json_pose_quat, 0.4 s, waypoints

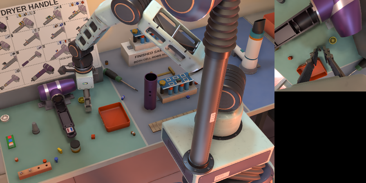R 443 313 39, 1 0 -100, 97 -23 1, 23. Base. Camera -633 562 1125, 67 -29 -68, -39 -92 0
{"arm": {"position": [0.443, 0.313, 0.039], "rotation": [0.003, 0.786, 0.619, 0.002], "gripper": 0.023}, "base": [0.000, 0.000, 0.000]}

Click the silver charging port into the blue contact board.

{"arm": {"position": [0.443, 0.313, 0.027], "rotation": [0.004, 0.786, 0.618, 0.004]}}
